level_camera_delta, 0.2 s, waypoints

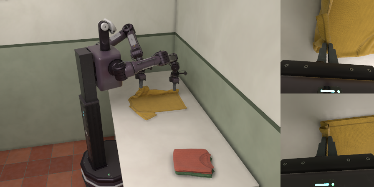R 264 1031 1884, 0 100 0, 14 0 -99, 4. L -16 956 1802, 0 100 0, 35 0 -94, 4. Base. Camera 1087, -1 49 87, 100 2 0

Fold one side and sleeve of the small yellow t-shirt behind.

R502510488500499500496 L505535455499489500502 B500500500
